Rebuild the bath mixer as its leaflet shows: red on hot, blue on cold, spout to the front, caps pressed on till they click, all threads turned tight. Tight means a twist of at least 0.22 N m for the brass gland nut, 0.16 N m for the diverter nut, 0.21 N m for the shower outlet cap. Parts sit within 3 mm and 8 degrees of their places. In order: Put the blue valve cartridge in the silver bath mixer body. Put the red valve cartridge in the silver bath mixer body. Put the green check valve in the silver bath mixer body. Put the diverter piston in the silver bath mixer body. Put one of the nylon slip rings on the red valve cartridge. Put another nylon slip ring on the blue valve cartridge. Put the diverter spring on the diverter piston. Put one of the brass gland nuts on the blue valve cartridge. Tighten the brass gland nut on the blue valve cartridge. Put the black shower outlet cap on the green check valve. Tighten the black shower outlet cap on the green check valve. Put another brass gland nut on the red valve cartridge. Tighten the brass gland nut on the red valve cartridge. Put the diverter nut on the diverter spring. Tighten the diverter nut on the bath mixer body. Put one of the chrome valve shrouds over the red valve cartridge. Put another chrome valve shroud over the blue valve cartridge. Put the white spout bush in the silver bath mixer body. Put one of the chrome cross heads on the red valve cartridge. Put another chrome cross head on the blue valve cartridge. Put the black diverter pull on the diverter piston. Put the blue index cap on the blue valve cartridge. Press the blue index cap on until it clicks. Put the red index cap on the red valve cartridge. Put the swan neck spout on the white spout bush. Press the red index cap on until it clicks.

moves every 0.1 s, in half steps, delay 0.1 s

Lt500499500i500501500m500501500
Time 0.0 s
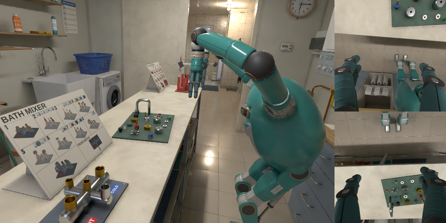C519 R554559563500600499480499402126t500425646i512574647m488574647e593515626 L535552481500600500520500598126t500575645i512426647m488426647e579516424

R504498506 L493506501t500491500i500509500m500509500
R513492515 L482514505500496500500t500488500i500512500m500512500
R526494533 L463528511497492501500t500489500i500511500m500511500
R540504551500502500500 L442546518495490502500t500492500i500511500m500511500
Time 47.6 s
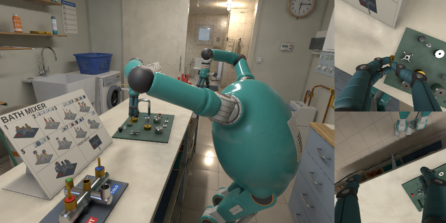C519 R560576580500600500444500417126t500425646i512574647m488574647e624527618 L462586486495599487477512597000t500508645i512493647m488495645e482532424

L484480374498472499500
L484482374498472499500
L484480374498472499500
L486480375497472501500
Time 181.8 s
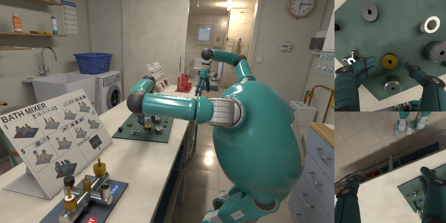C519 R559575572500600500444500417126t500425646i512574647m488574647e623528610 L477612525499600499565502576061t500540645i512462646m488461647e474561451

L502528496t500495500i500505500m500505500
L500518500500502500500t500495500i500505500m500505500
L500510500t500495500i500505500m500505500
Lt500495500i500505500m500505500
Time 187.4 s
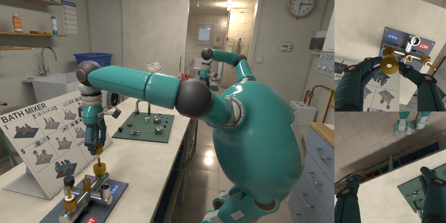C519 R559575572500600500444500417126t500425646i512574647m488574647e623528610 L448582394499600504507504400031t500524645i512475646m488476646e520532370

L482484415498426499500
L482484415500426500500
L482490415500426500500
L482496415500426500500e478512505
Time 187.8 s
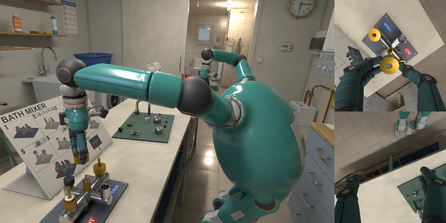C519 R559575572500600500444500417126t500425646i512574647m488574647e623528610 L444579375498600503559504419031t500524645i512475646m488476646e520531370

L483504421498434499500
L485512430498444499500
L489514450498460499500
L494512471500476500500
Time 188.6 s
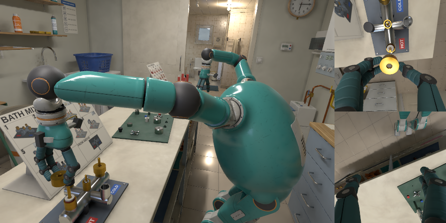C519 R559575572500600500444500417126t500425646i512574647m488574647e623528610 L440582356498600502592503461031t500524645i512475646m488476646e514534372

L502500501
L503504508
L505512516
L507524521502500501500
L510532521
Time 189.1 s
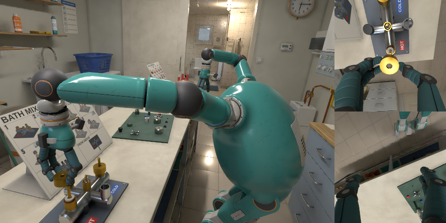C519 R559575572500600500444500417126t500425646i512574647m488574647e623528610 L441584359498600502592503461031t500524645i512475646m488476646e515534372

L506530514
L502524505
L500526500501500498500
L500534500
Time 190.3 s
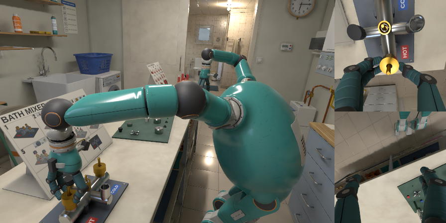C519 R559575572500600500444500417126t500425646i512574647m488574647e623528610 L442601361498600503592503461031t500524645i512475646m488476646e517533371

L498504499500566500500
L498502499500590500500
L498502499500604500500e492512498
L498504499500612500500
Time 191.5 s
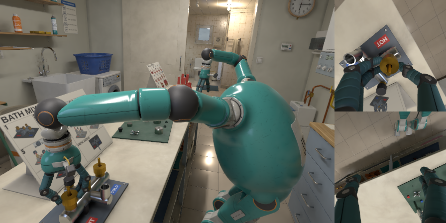C519 R559575572500600500444500417126t500425646i512574647m488574647e623528610 L441601361504600501416504445031t500524645i512475646m488476646e513536372

L499502502500612500500
L500502500500610500500
L500502500500610500500
L502502501500612500500
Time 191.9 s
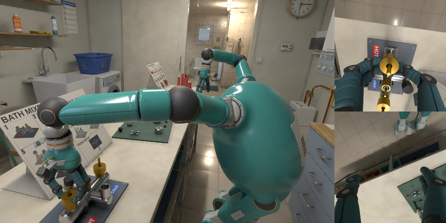C519 R559575572500600500444500417126t500425646i512574647m488574647e623528610 L441601362503600498403504524031t500524645i512475646m488476646e514537371

L502502501502612501500
L502502501502612501500e512504490
L502502501500612500500
L503502499500610500500
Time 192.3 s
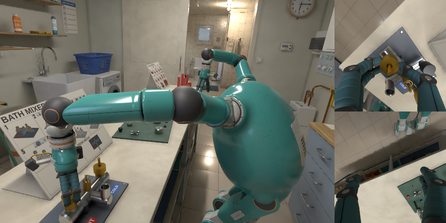C519 R559575572500600500444500417126t500425646i512574647m488574647e623528610 L442601362500600497453503588031t500524645i512475646m488476646e516537370

L503502499500610500500
L501502498500612500500
L501502498500612500500
L501502498500610500500e505506494
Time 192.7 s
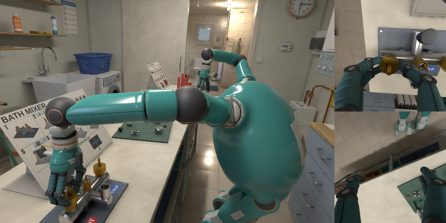C519 R559575572500600500444500417126t500425646i512574647m488574647e623528610 L442601362498600498532503595031t500524645i512475646m488476646e518536369

L501502498501610498500
L501502498501604498500
L501502498502592501500
L501502498502556501500
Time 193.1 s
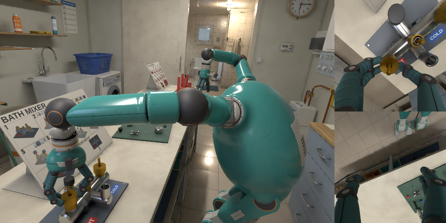C519 R559575572500600500444500417126t500425646i512574647m488574647e623528610 L442601361497600500590503544031t500524645i512475646m488476646e519537368

L500502500500520500500
hold
L500502500
Lt500484495i500513497m500514496
Lt500494499i500505499m500505499
L500504500500494500500t500501500i500499500m500499500
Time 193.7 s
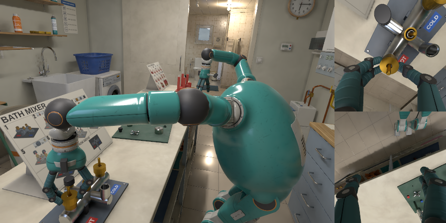C519 R559575572500600500444500417126t500425646i512574647m488574647e623528610 L442601361496600501596503529031t500524645i512475646m488476646e519537368

L500504500500466500500t500502500i500498500m500498500
L499502502500434500500t500503500i500497500m500497500
L499500502500408500500t500503500i500497500m500497500e497502501
L498500504500394500500t500503500i500497500m500497500
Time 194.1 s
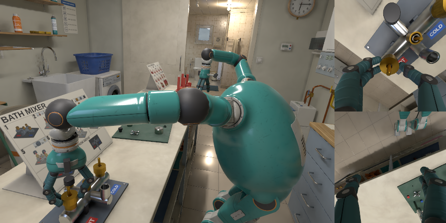C519 R559575572500600500444500417126t500425646i512574647m488574647e623528610 L442601361497600500586503551037t500527645i512472646m488474647e519537368

L498500504500386500500i500499500
L497500501500384500500t500502500
L497500501500384500500m500499500
L497498501500386500500e489504504
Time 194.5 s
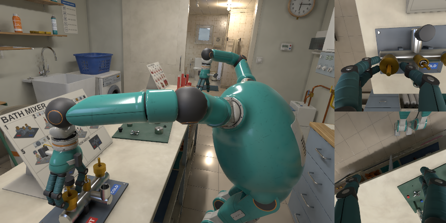C519 R559575572500600500444500417126t500425646i512574647m488574647e623528610 L442601362498600498521503598042t500530645i512470646m488471647e518536369

L498500499498386499500
L498500499498384499500
L496500498500384500500
L496500498500386500500
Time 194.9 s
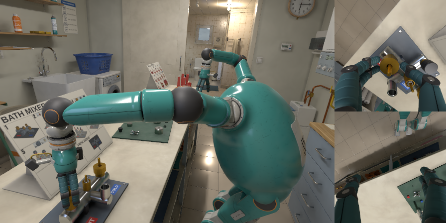C519 R559575572500600500444500417126t500425646i512574647m488574647e623528610 L442601362501600497440503580043t500531645i512470646m488470647e515537370

L499500497500386500500
L498500499500384500500e496506500
L499500497498384499500
L499500497498386499500
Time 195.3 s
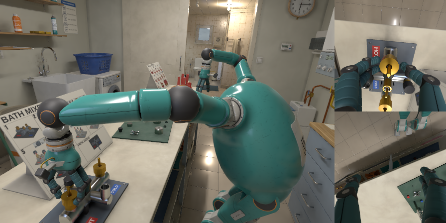C519 R559575572500600500444500417126t500425646i512574647m488574647e623528610 L441601361503600499400503507043t500531645i512470646m488470647e514537371

L502500496498384499500
L501498498499384502500
L501500498500386500500
L501500498500386500500
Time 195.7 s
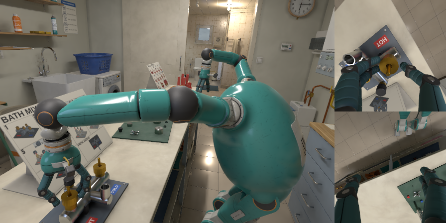C519 R559575572500600500444500417126t500425646i512574647m488574647e623528610 L441601361503600502429503429043t500531645i512470646m488470647e513537372

L503500499500386500500e509500495
L504500497500386500500
L503500499500386500500
L503500499500384500500
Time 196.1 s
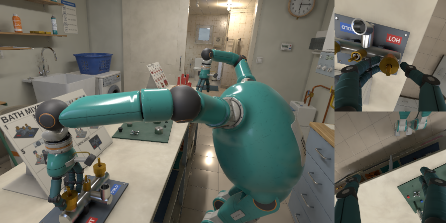C519 R559575572500600500444500417126t500425646i512574647m488574647e623528610 L442601361501600504506504400043t500531645i512470646m488470647e515536371

L504498502500384500500
L504498502500386500500e511494496
L501500503500392500500
L501500503500404500500
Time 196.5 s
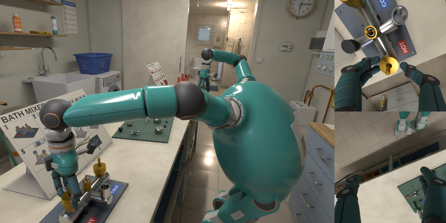C519 R559575572500600500444500417126t500425646i512574647m488574647e623528610 L442601361498600504579503439043t500531645i512470646m488470647e517534371

L502500501500442500500
L500500500500480500500
hold
hold
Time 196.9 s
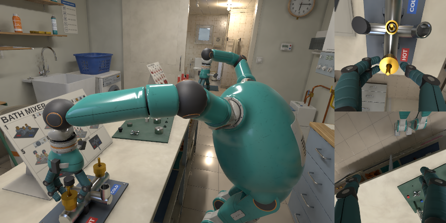C519 R559575572500600500444500417126t500425646i512574647m488574647e623528610 L442601361497600502598503480043t500531645i512470646m488470647e518533371

Lt500496500i500504500m500504500
Lt500495500i500505500m500505500
L500500500500502500500t500495500i500505500m500505500
Lt500495500i500500501m500505500
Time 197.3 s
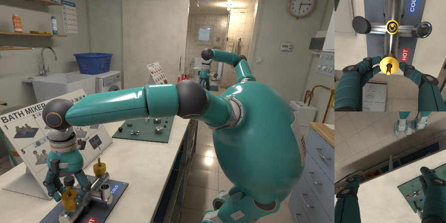C519 R559575572500600500444500417126t500425646i512574647m488574647e623528610 L442601361497600502598503480036t500527645i512473647m488474647e518533371

L500500500500502500500t500499500i500499500m500505500
L500500500500508500500t500496499i500504499m500503499
L500500500500532500500t500487496i500511497m500510497
L500502500500562500500t500483494i500514496m500512496
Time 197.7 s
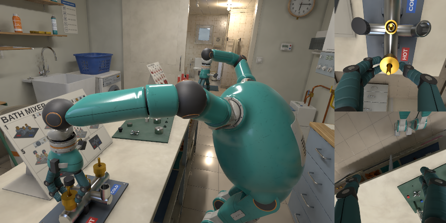C519 R559575572500600500444500417126t500425646i512574647m488574647e623528610 L442601361497600503596503474034t500526646i512474647m488476647e518533371

L498500499500590500500i500512497m500512496
L498500499500606500500t500484494i500513497m500513496e493514496
L498500499500614500500t500483494
L498500499500616500500t500481493i500515496m500515495
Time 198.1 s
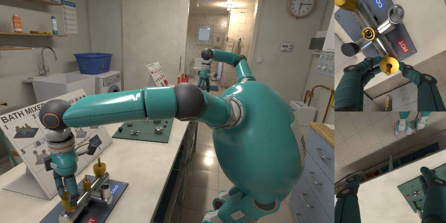C519 R559575572500600500444500417126t500425646i512574647m488574647e623528610 L442601361499600504558504419032t500524645i512475646m488476646e516535371

L498500499500616500500t500479492i500517495m500517494
L498500499500614500500t500478491i500518494m500518494
L497500501500616500500
L497500501500616500500
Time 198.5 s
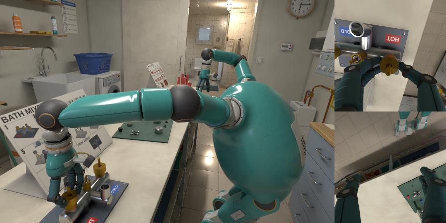C519 R559575572500600500444500417126t500425646i512574647m488574647e623528610 L441601361502600504477504403031t500524645i512475646m488476646e514536371

L499500502500616500500
L499500502500614500500
L500500500500614500500e502506496
L500500500500616500500
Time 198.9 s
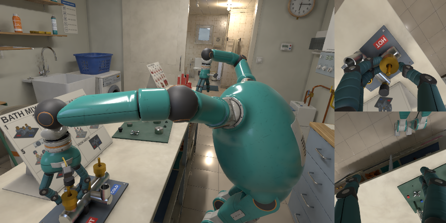C519 R559575572500600500444500417126t500425646i512574647m488574647e623528610 L441601361504600501412504453031t500524645i512475646m488476646e513537372

L500500500500616500500
L502500501500616500500
L502500501502616501500
L502500501502614501500
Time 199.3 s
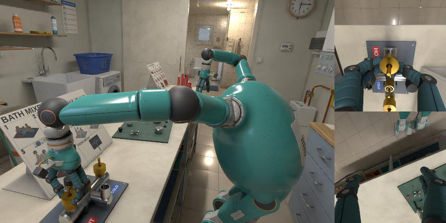C519 R559575572500600500444500417126t500425646i512574647m488574647e623528610 L441601362503600498407504537031t500524645i512475646m488476646e514537371

L503500499500614500500e512502493
L503500499500616500500
L503500499502616501500
L501500498502616501500
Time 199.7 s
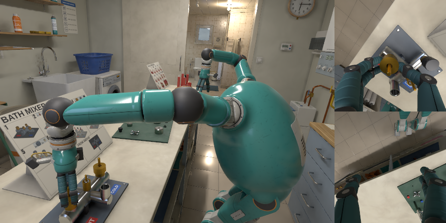C519 R559575572500600500444500417126t500425646i512574647m488574647e623528610 L442601362500600497467503594031t500524645i512475646m488476646e516537370

L501500498500614500500
L501500498500616500500e508506493
L501500498502616501500
L501502498502614501500
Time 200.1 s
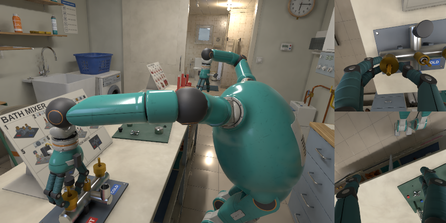C519 R559575572500600500444500417126t500425646i512574647m488574647e623528610 L442601362497600498550503587031t500524645i512475646m488476646e518537369

L501502498500608500500
L501500498501596498500
L501500498501558498500
L500502500500522500500
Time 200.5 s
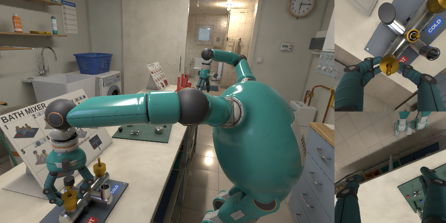C519 R559575572500600500444500417126t500425646i512574647m488574647e623528610 L442601361497600501595503531031t500524645i512475646m488476646e519537368

L500500500500504500500
hold
hold
Lt500483495i500513497m500514496
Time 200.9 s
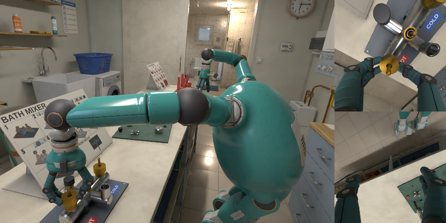C519 R559575572500600500444500417126t500425646i512574647m488574647e623528610 L442601361497600501596503528031t500524645i512475646m488476646e519537368

L500500500500492500500t500494498i500505499m500505499
L499500502500466500500t500501500i500499500m500499500
L499502502500436500500t500502500i500498500m500498500e500502500
L499502502500410500500t500503500i500497500m500497500
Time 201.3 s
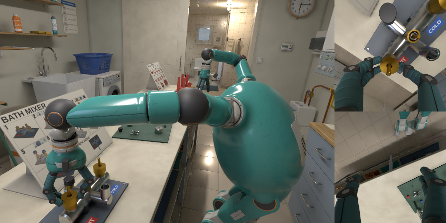C519 R559575572500600500444500417126t500425646i512574647m488574647e623528610 L442601361497600500590503544034t500526645i512474647m488475647e519537368

L499500502500392500500t500503500i500496500m500496500
L498498504500386500500t500503500
L498500504500384500500i500499500e492502503
L497500501498384499500t500502500
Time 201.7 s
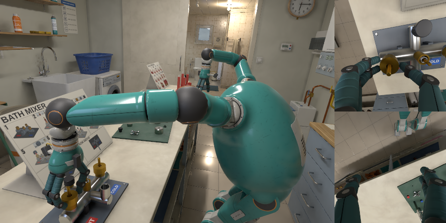C519 R559575572500600500444500417126t500425646i512574647m488574647e623528610 L442602362498600498532503595042t500529645i512470647m488471647e518536369

L496500498498384499500m500499500
L498500499500384500500
L497500501500384500500
L498500499500386500500
